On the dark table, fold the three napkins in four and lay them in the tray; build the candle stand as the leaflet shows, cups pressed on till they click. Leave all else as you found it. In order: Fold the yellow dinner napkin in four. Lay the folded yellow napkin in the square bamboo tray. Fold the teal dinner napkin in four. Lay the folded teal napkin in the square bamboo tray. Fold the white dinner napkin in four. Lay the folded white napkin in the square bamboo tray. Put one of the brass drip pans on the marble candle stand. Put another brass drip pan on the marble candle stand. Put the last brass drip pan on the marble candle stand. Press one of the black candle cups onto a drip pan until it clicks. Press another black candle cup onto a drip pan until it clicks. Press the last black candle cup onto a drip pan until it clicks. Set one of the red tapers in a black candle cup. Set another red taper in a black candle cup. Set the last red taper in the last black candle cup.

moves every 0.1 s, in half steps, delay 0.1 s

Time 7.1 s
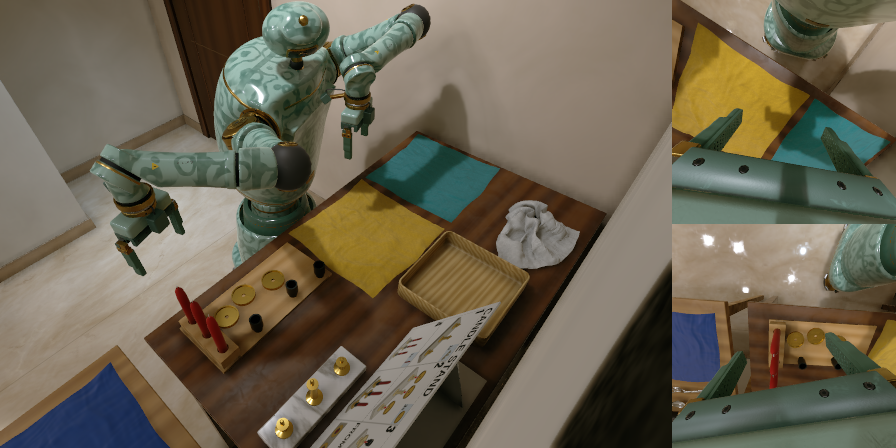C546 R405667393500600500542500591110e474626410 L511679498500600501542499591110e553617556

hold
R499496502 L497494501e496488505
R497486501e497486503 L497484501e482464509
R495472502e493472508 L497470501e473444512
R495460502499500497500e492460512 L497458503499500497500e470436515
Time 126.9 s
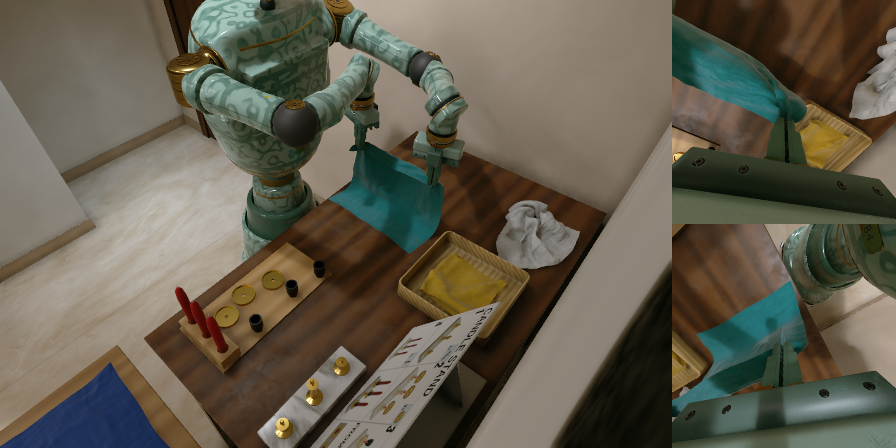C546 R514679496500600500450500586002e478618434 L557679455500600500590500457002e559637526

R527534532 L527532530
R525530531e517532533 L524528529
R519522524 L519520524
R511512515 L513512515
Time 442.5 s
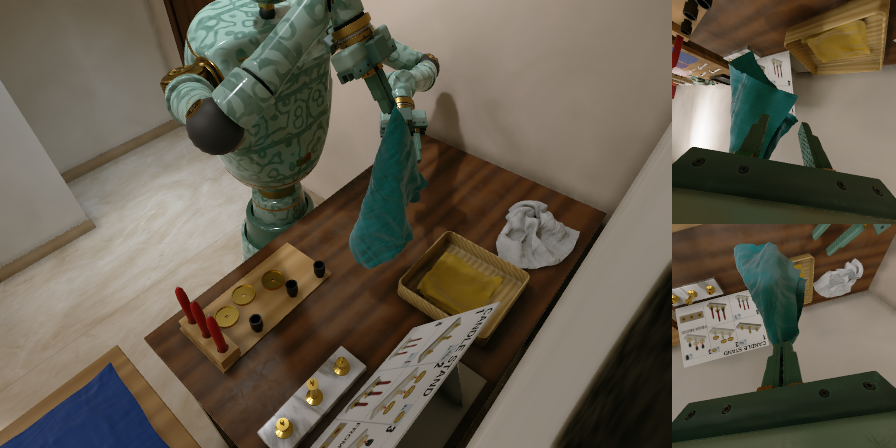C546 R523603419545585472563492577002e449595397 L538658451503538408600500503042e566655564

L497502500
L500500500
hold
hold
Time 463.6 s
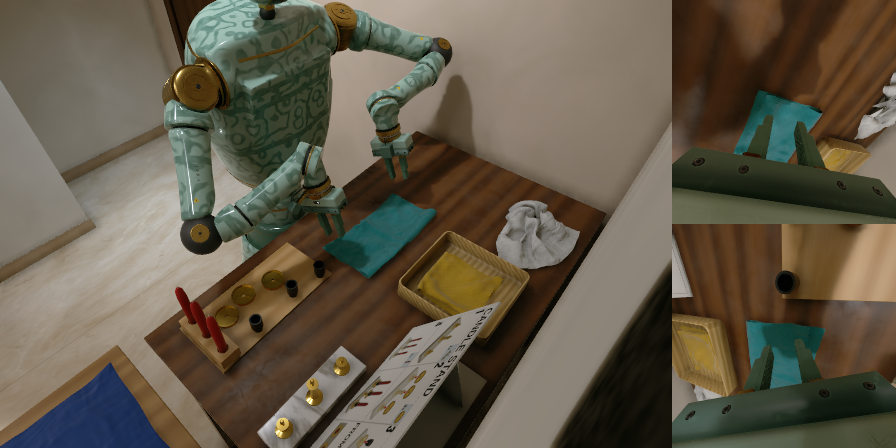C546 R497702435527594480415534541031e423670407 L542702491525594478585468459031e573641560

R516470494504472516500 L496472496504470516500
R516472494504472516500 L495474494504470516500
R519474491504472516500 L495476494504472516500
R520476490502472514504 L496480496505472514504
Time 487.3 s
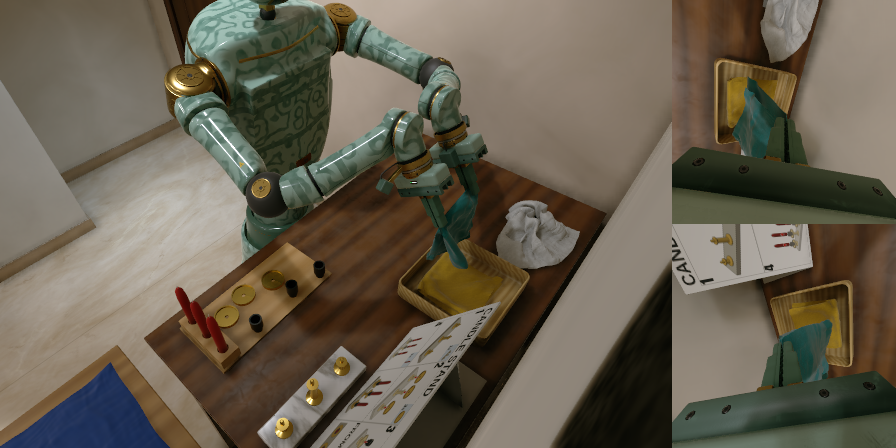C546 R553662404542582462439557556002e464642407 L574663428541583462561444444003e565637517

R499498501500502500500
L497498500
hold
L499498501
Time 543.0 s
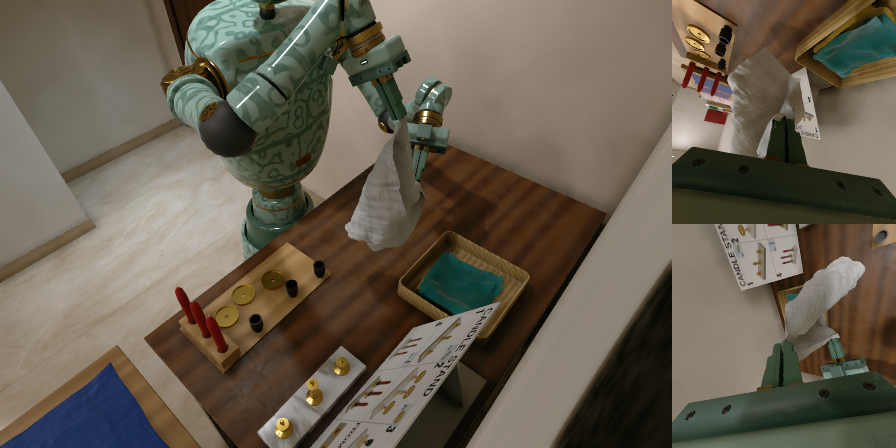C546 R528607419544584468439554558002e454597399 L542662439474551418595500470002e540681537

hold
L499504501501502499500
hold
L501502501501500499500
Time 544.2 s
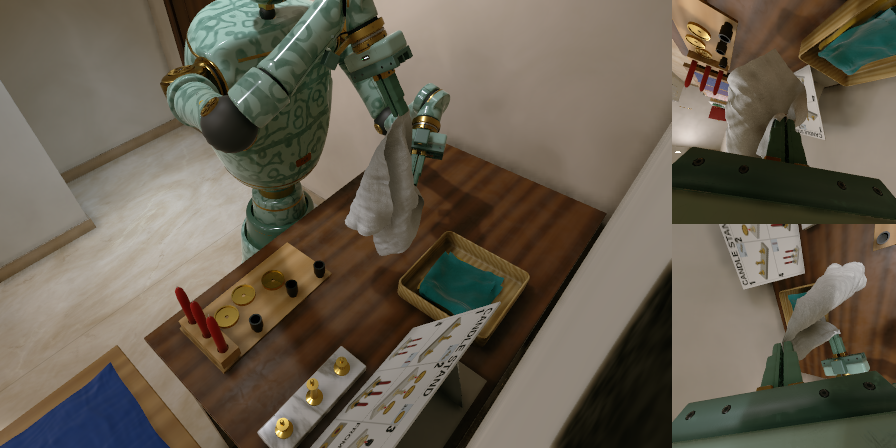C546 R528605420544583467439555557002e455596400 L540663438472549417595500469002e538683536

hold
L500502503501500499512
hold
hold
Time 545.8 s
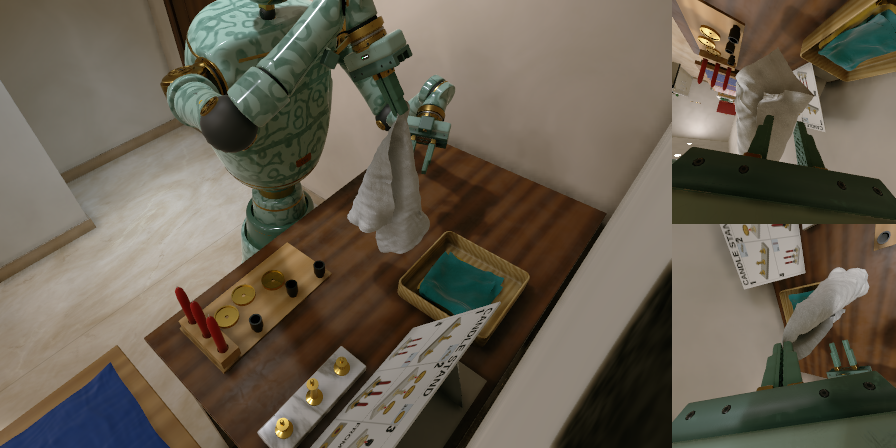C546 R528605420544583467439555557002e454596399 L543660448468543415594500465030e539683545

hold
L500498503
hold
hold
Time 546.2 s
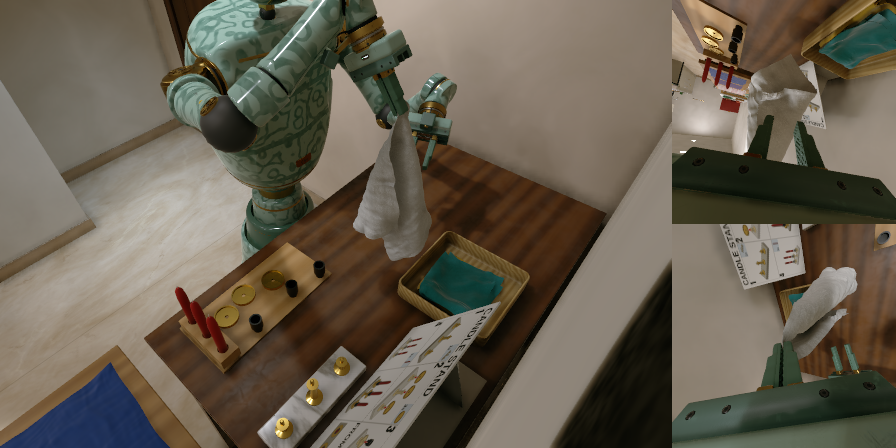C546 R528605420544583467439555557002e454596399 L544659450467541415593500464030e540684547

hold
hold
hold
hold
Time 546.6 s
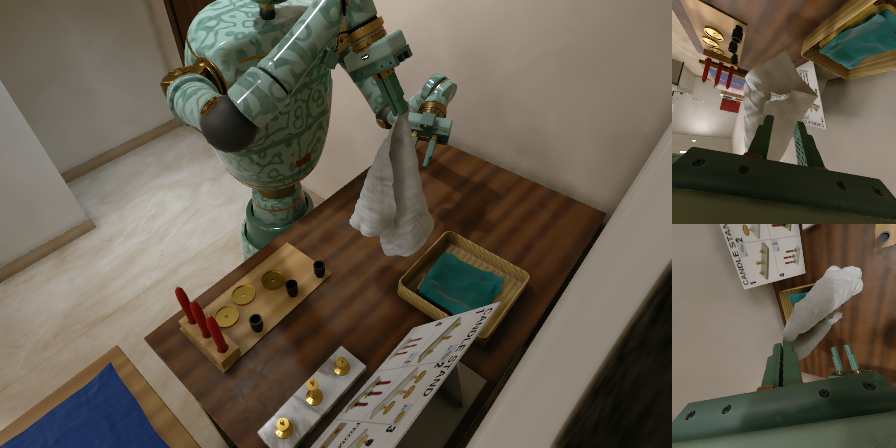C546 R528605420544583467439555557002e454596400 L544659450467541415593500464030e540684547

hold
hold
hold
hold
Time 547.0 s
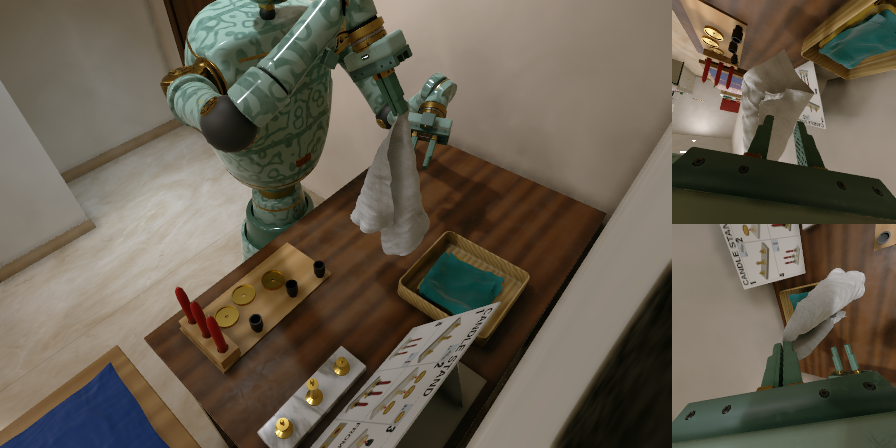C546 R528605420544583467439555557002e454596400 L544659450467541415593500464030e540684547

hold
hold
hold
hold
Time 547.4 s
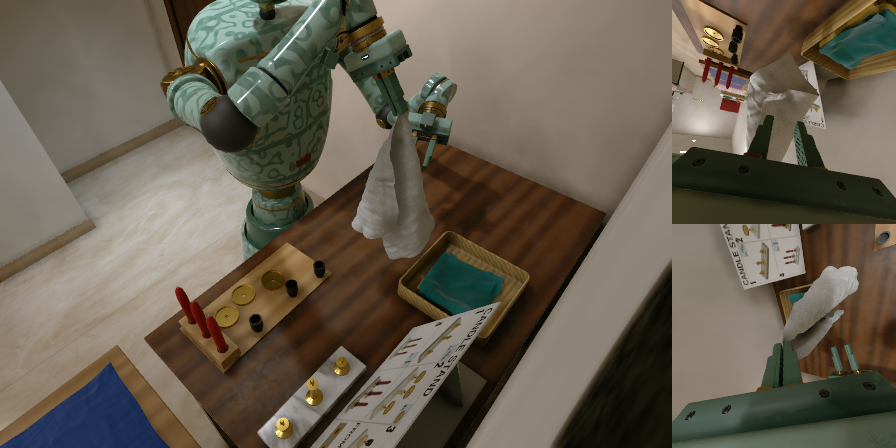C546 R528605420544583467439555557002e454596400 L544659450467541415593500464030e540684547

hold
hold
hold
hold
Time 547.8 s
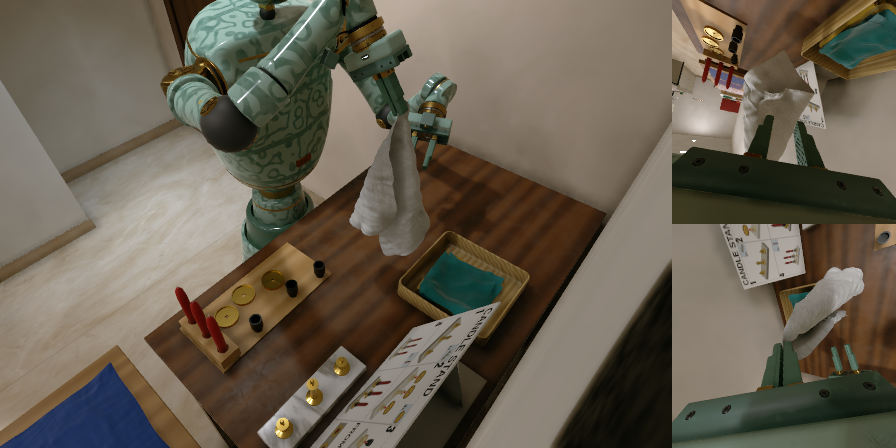C546 R528605420544583467439555557002e454596400 L544659450467541415593500464030e540684547

hold
hold
hold
hold
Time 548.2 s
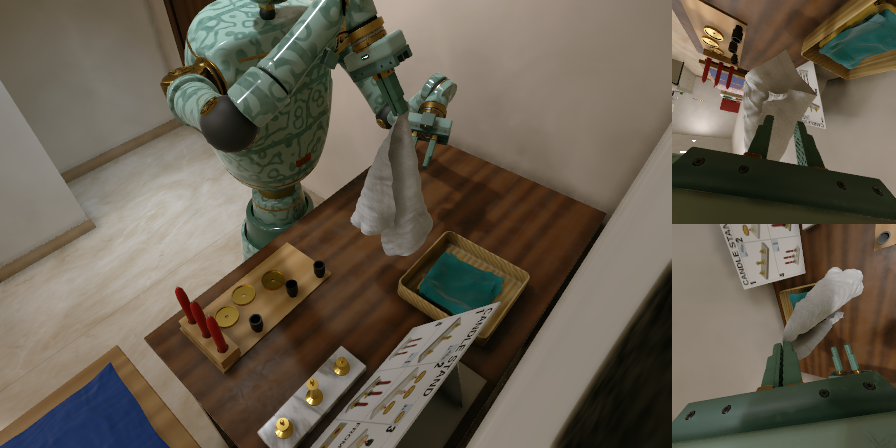C546 R528605420544583467439555557002e454596400 L544659450467541415593500464030e540684547

hold
hold
hold
hold
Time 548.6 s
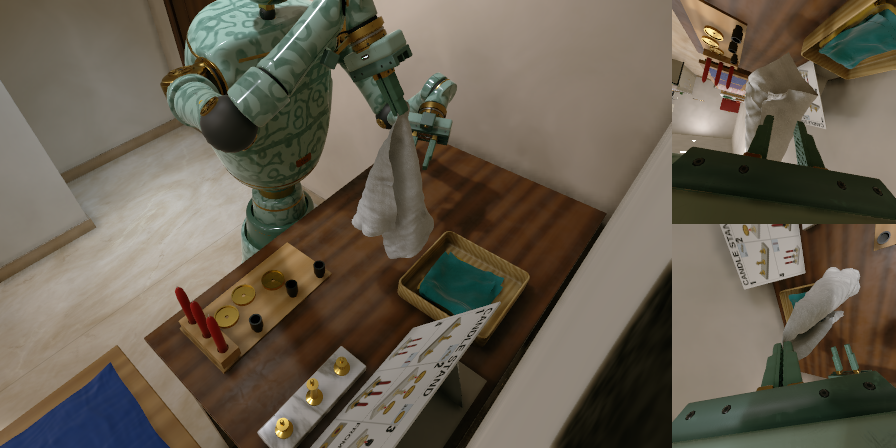C546 R528605420544583467439555557002e454596400 L544659450467541415593500464030e540684547

hold
hold
hold
hold
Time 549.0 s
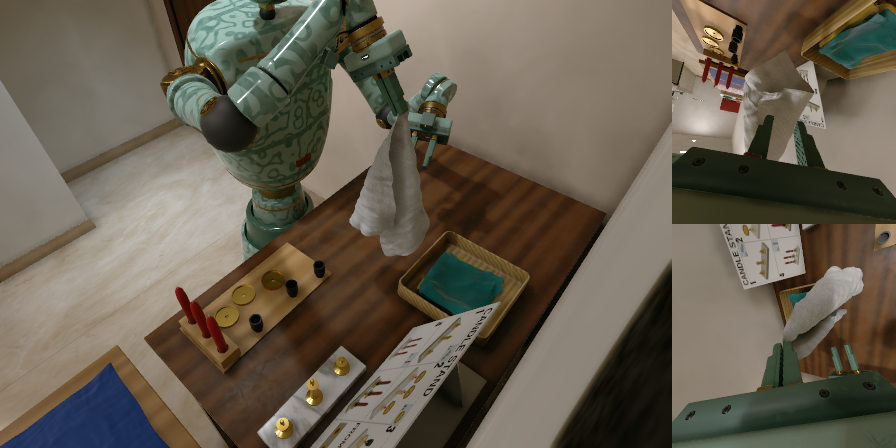C546 R528605420544583467439555557002e454596400 L544659450467541415593500464030e540684547

hold
hold
hold
hold
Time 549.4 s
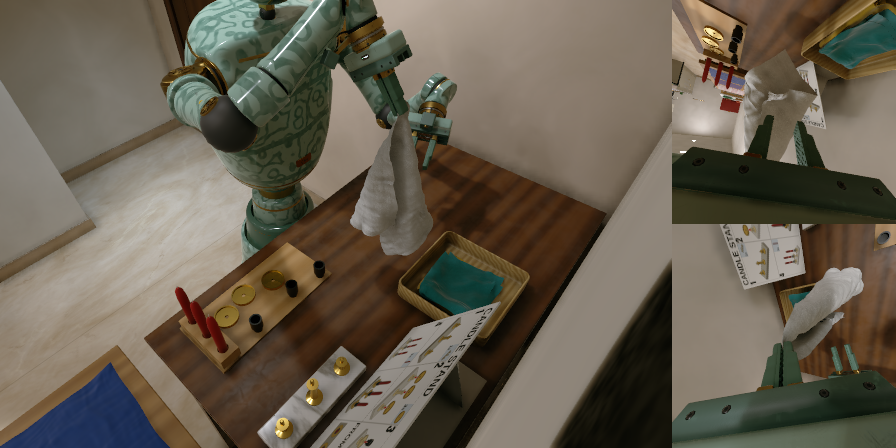C546 R528605420544583467439555557002e454596400 L544659450467541415593500464030e540684547

hold
hold
hold
hold
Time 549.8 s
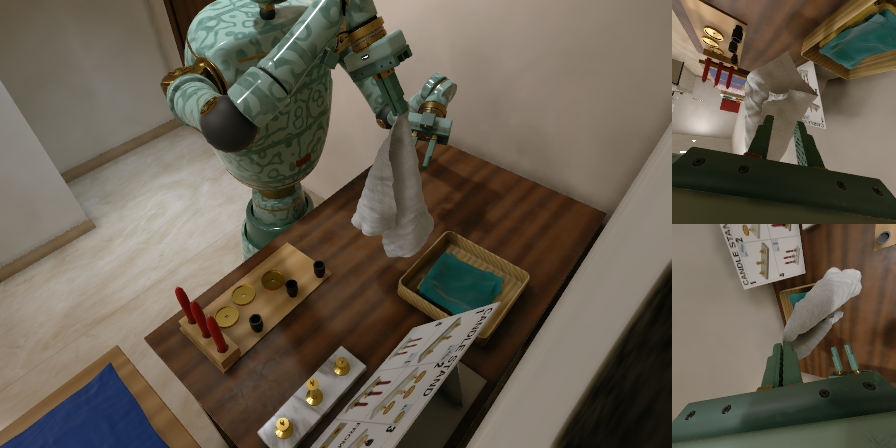C546 R528605420544583467439555557002e454596400 L544659450467541415593500464030e540684547

hold
hold
hold
hold
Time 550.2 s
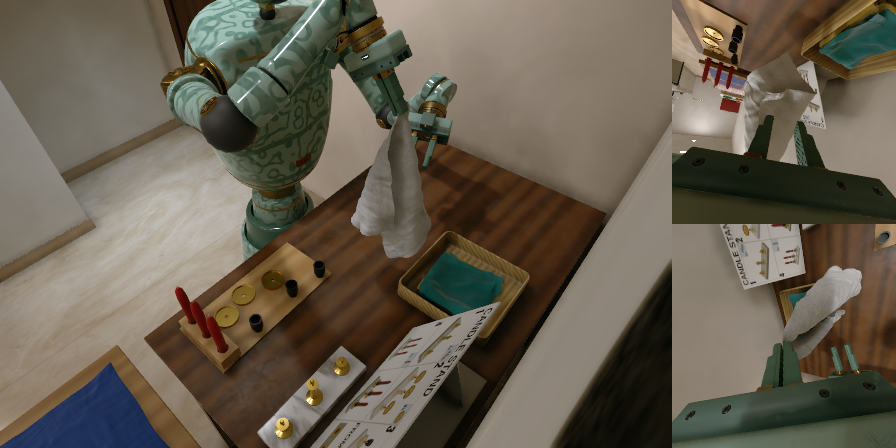C546 R528605420544583467439555557002e454596400 L544659450467541415593500464030e540684547

hold
hold
hold
hold
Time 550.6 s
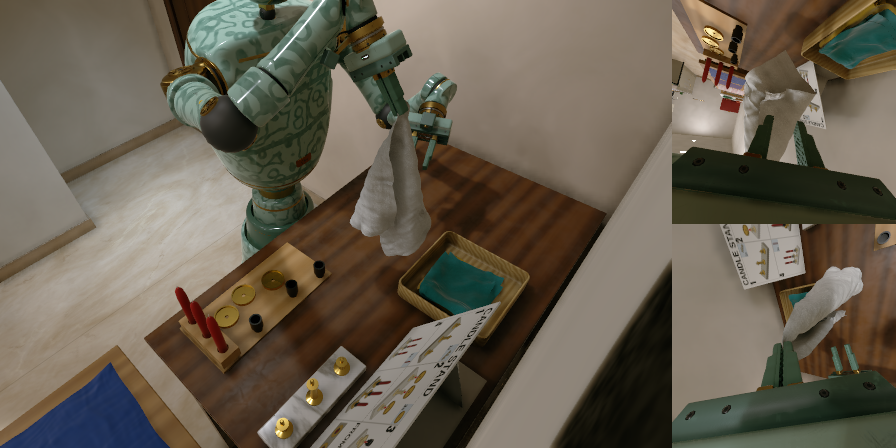C546 R528605420544583467439555557002e454596400 L544659450467541415593500464030e540684547

hold
hold
R499498501501504499500 L499500499
R499498501503508497500 L497500497500498500500
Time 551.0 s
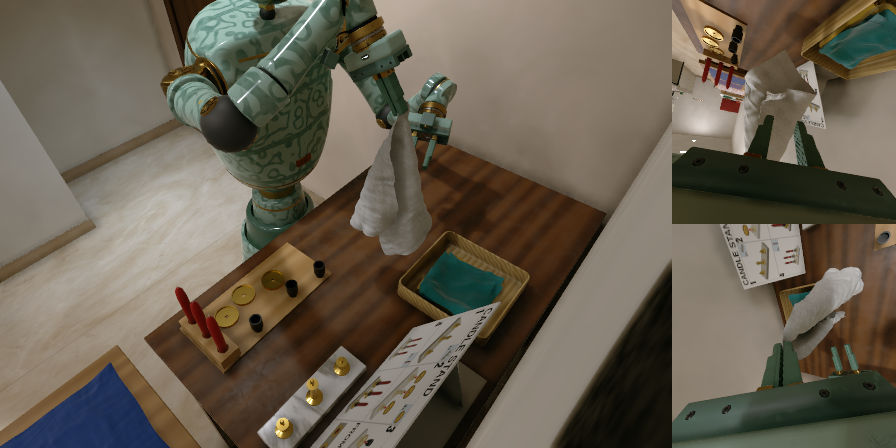C546 R528605420544583467439555557002e454596400 L544659450467541415593500464030e540684547

R500500500506514495500 L497502494500494500500
R500500500509520492500 L496504493500492500503
R499498501510522493500 L496504490500490500500
R499498501512522492500 L495504488500490500500
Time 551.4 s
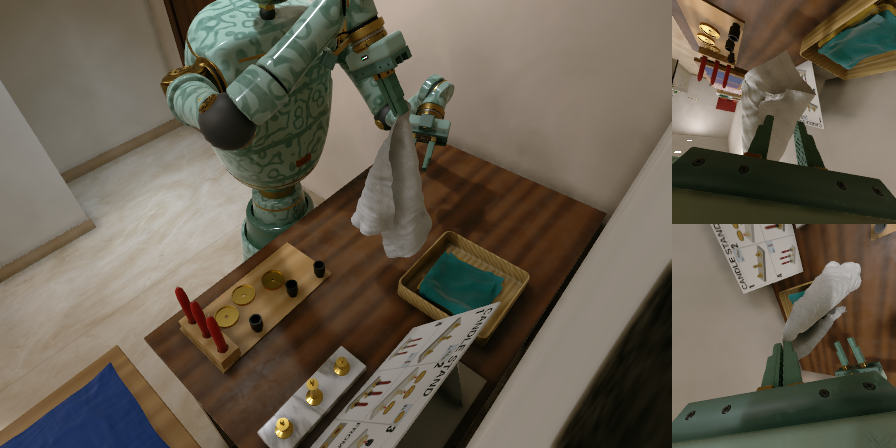C546 R528605420544583466447555565002e454595400 L544660449470541414594500467031e538685546

R499498501510522491500 L493504490500490500500e478510488
R500498500510524491500 L493504490500490500500
R499498501510524491500 L495502488500490500500
R499500501512522492500 L496504490500490500500
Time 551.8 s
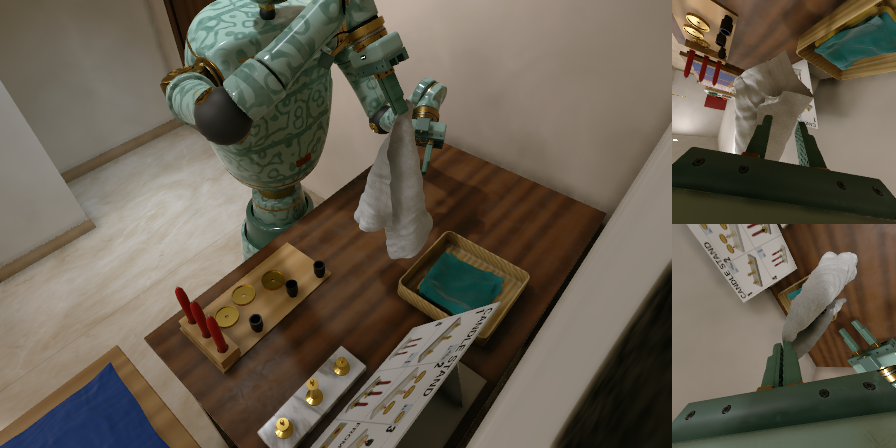C546 R528605420543583465463552577002e453592400 L543661446477541412597500474033e534687544

R499498501512522492500 L496504490500490500500
R499498501509524492500 L495504491500490500503
R499500501509524492500 L493504490500490500500
R499500501512522492500 L495504488500490500500
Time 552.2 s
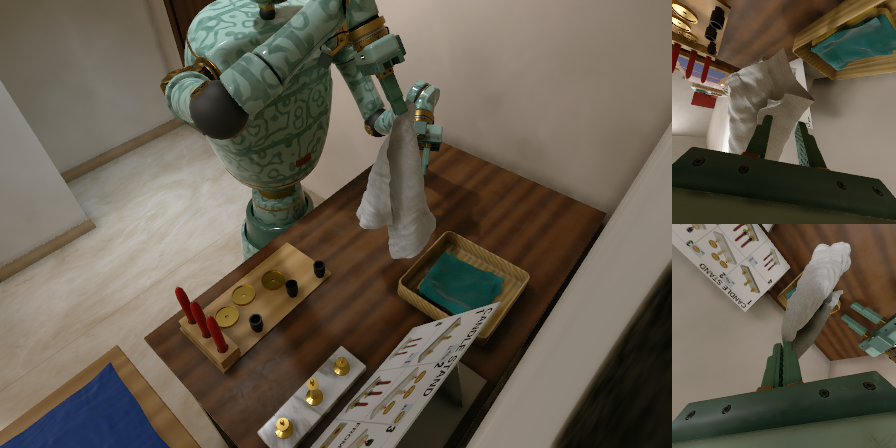C546 R528605420543583464481547586002e452589400 L542662444483541410598500482033e530688542

R500498500512522492500e501498501 L496504490501490499500
R500498500510522491500 L496504490500490500500
R500500503510522491500 L496504490500490500500
R499500501510524491500 L493504490500492500500
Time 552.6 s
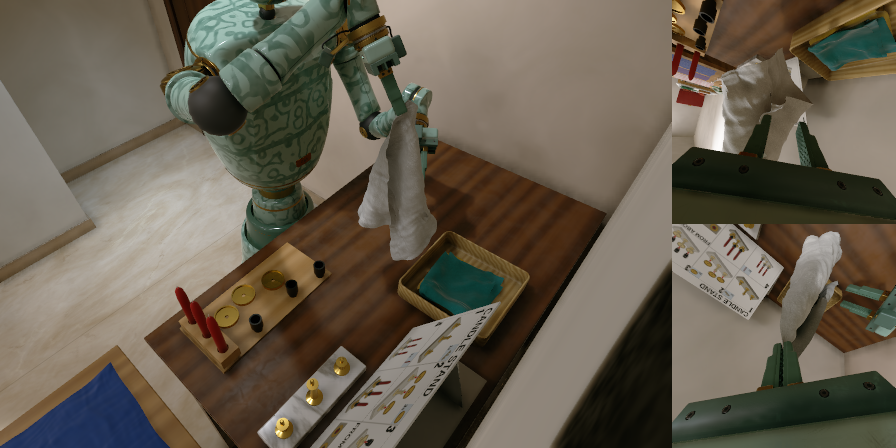C546 R528605419542583464499541591002e451588401 L541663441490541409599500489036e526689540

R499498501510522493500 L493504490499492499503
R499498501510520493500 L495504491499492499500
R499498501507516493500 L497502494500492500500e481504488
R500498500504510496500 L497500497e486504491
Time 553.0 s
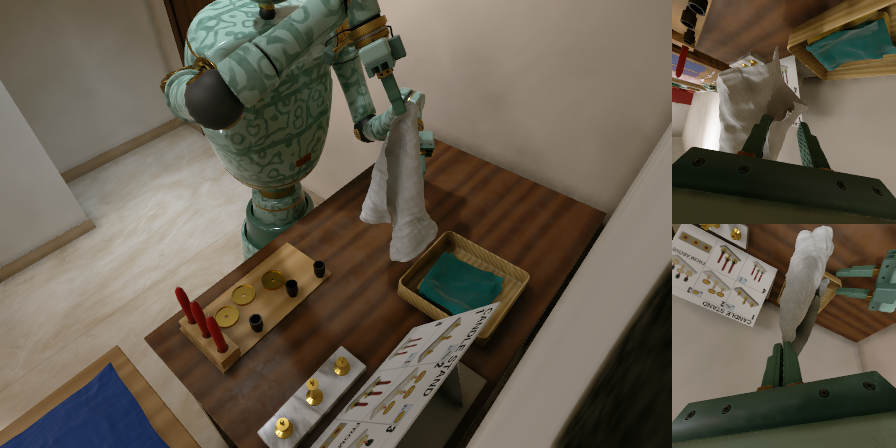C546 R528605420541584463517533593002e450586401 L540664439496541409600500496039e522690538

L499500499
L500500500
hold
hold
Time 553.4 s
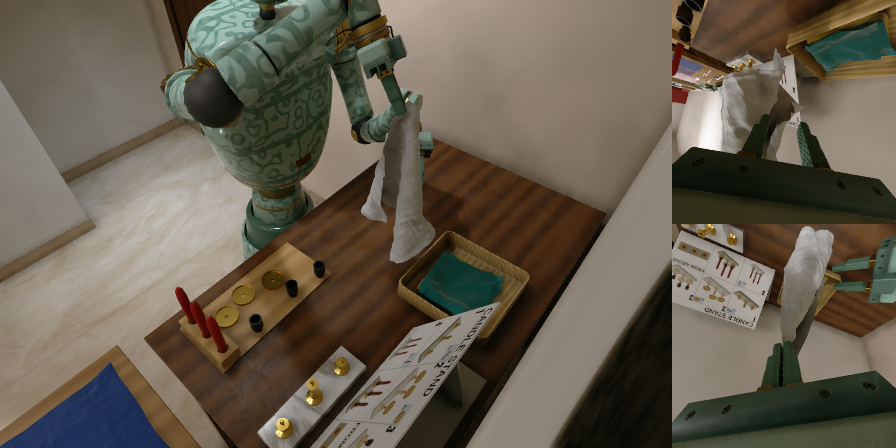C546 R528605420541584463521531593002e450585402 L540664438498541409600500498039e520691537

hold
hold
hold
hold
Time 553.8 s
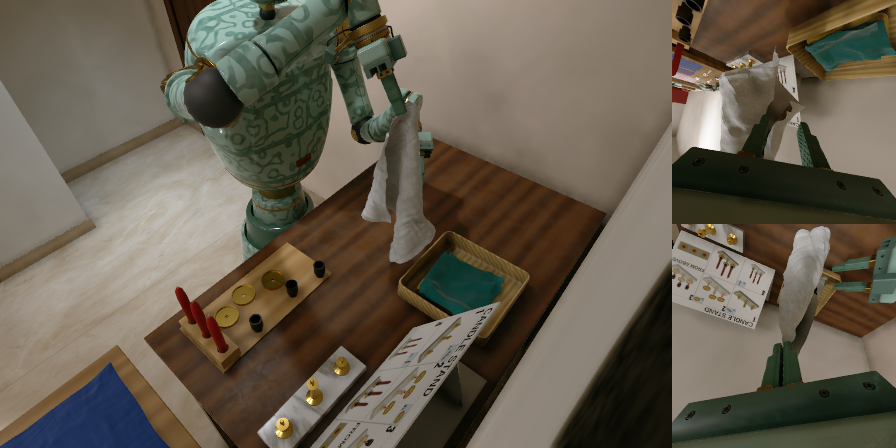C546 R528605420541584463521531593002e450585402 L540664438498541409600500498039e520691537

hold
hold
hold
hold
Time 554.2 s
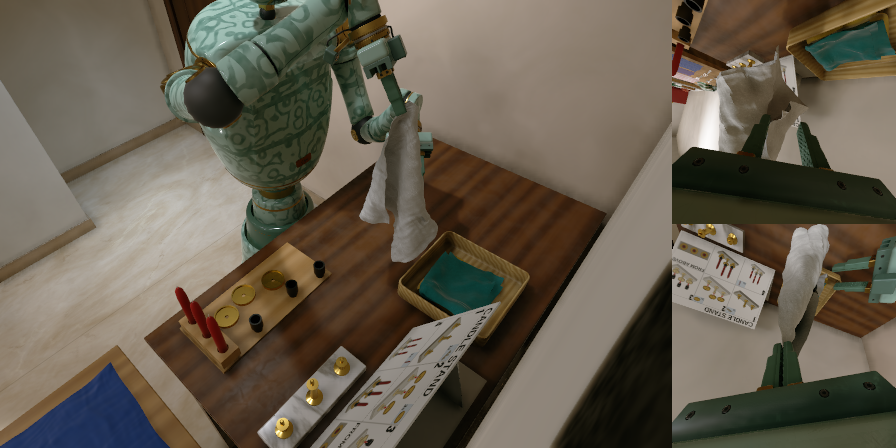C546 R528605420541584463521531593002e450585402 L540664438498541409600500498039e520691537

hold
hold
hold
hold
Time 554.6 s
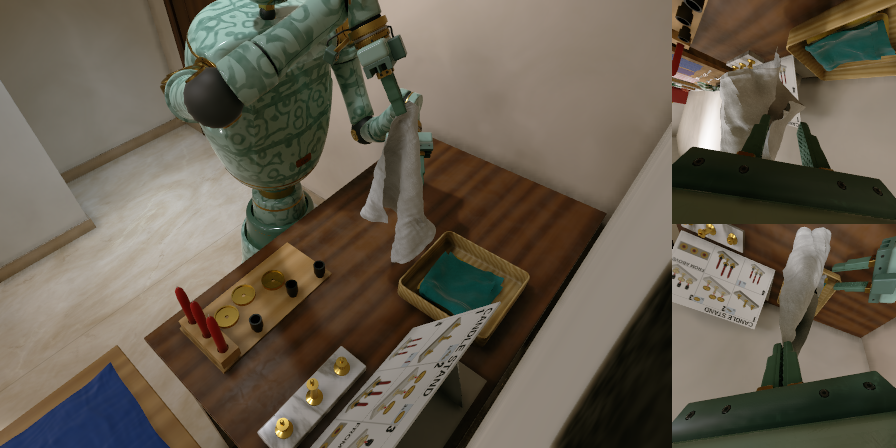C546 R528605420541584463521531593002e450585402 L540664438498541409600500498039e520691537

hold
hold
hold
hold
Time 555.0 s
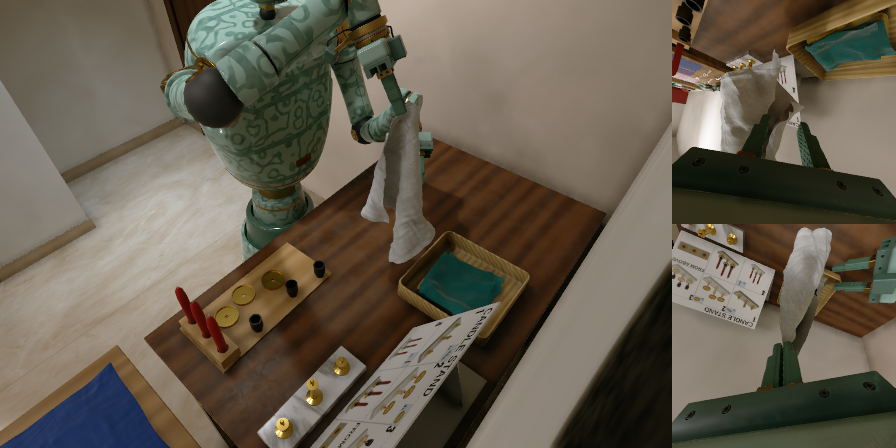C546 R528605420541584463521531593002e450585402 L540664438498541409600500498039e520691537

hold
hold
hold
hold
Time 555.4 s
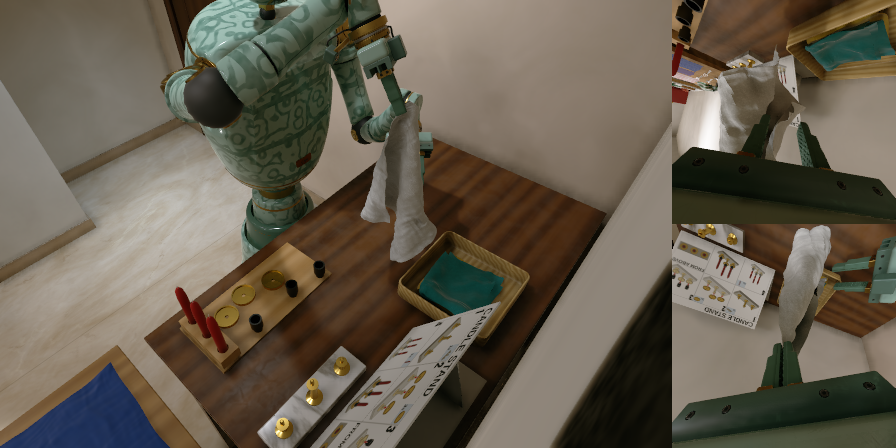C546 R528605420541584463521531593002e450585402 L540664438498541409600500498039e520691537

hold
hold
hold
hold
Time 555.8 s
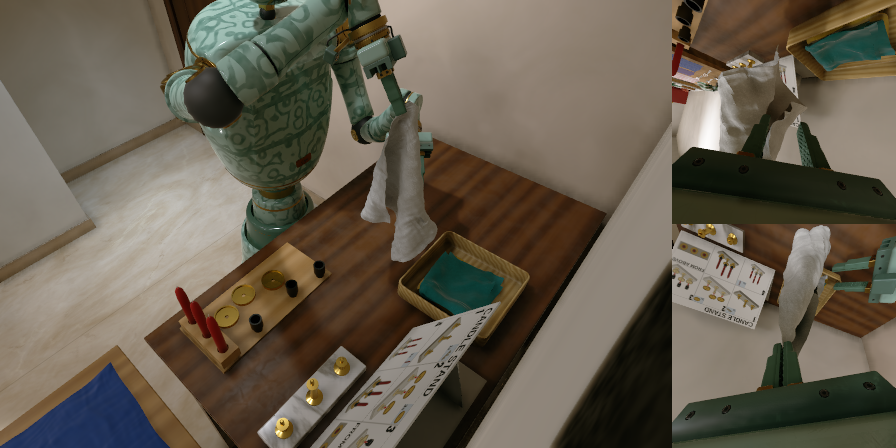C546 R528605420541584463521531593002e450585402 L540664438498541409600500498039e520691537

hold
hold
hold
hold
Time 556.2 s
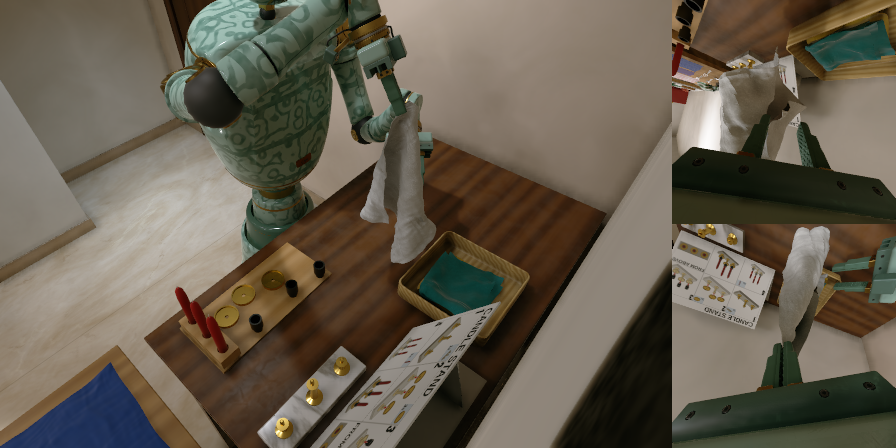C546 R528605420541584463521531593002e450585402 L540664438498541409600500498039e520691537

hold
hold
hold
hold
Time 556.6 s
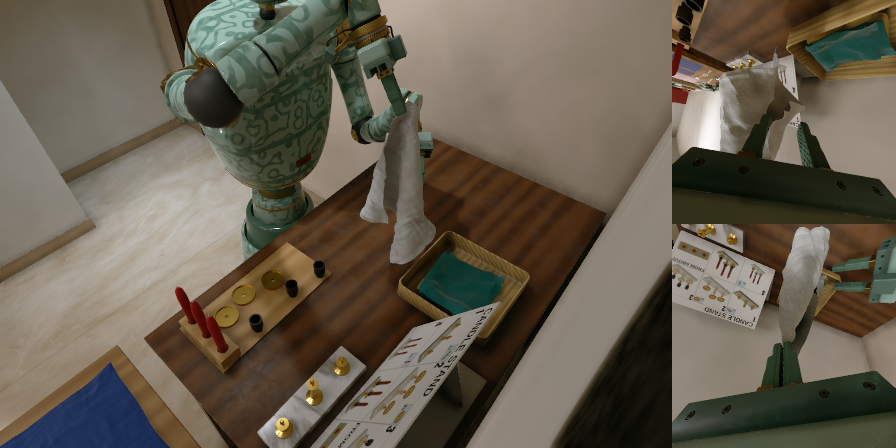C546 R528605420541584463521531593002e450585402 L540664438498541409600500498039e520691537

hold
hold
hold
hold
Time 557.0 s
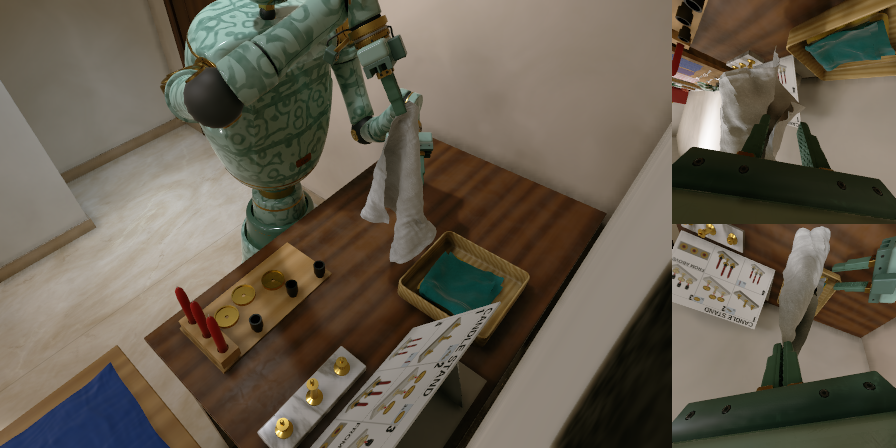C546 R528605420541584463521531593002e450585402 L540664438498541409600500498039e520691537

hold
hold
hold
hold
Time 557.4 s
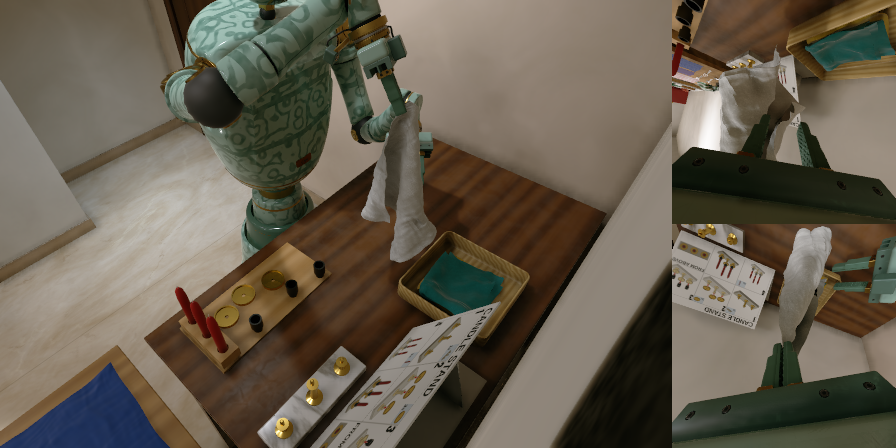C546 R528605420541584463521531593002e450585402 L540664438498541409600500498039e520691537

L499502496
L501506489
L501512480
L501516472
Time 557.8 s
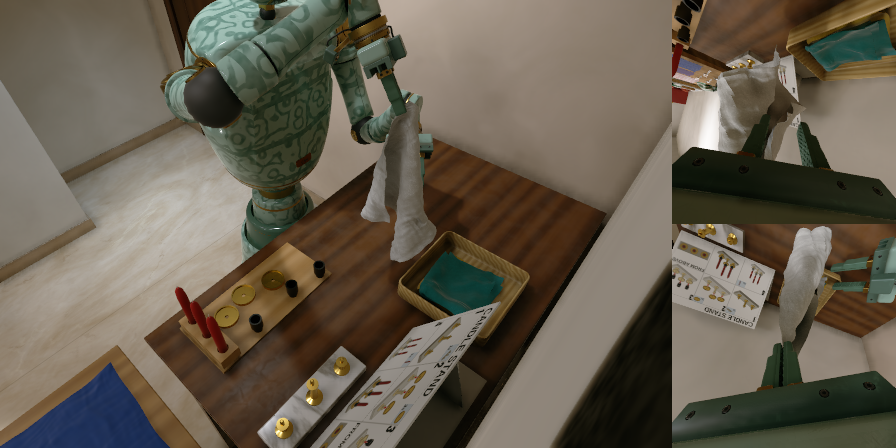C546 R528605420541584463521531593002e450585402 L540665437498541409600500498039e520691537

L500518467
L501518469
L501514477
R499498501 L501508486
